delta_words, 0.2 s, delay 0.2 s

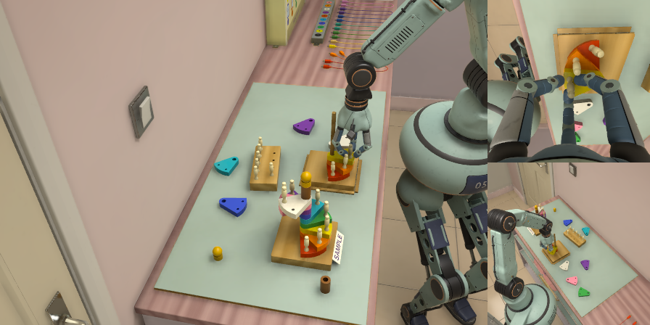R 245 875 1138, -1 100 0, -70 -1 72, 19, tips 0 -16 146, 16 9 146, -15 8 146. Base. Camera 978, -4 62 79, 100 7 0

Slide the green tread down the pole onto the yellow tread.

R up 4 open 10t500491501i506504501m493505501 B500500500
